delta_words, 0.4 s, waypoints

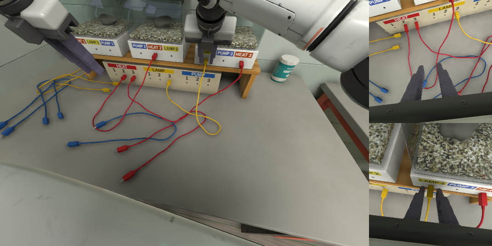R 83 236 500, 11 82 56, 98 0 -19, 27. L -266 199 363, 11 93 36, 96 0 -28, 30. Base. Head 16 51. Camera 415, 0 78 63, 100 0 0

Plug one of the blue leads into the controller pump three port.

R left 1 up 4 near 4 tipaway 0 open 1 L right 0 B500500500 E500500
